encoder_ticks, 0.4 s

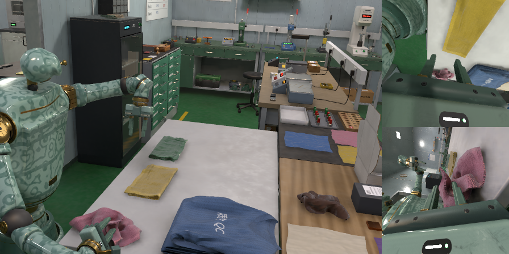R joints 40 21 13 60 158 -144 -145, 524 -263 863, 2 100 -2, 41 -2 -91, 32. L joints 106 53 -78 114 142 -107 7, 458 180 1022, -1 -30 -95, 100 1 -1, 45. Torso joints 249. Base. Camera 974 -1238 1599, -18 92 -34, 98 21 5
2499,2286,2201,2727,3843,415,395,32,3256,2654,1165,3340,3658,832,2128,45,249,0,0,2048

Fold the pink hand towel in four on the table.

2500,2286,2201,2726,3843,415,395,22,3256,2654,1165,3340,3658,832,2128,45,249,0,0,2048
